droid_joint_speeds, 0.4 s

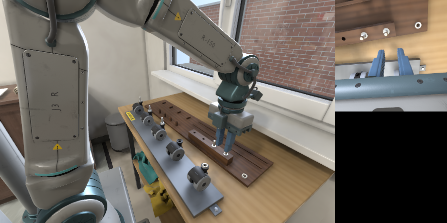R joints -8 7 -10 114 1 60 -6, 461 -9 99, -1 -1 -100, 6 -100 1, 23. Torso joints 287. Camera 161 -264 407, 37 80 -47, 90 -43 -3

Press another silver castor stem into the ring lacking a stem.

[-0.01, 0.15, 0.02, -0.17, 0.02, 0.02, 0.02, 0.79, 0.000]
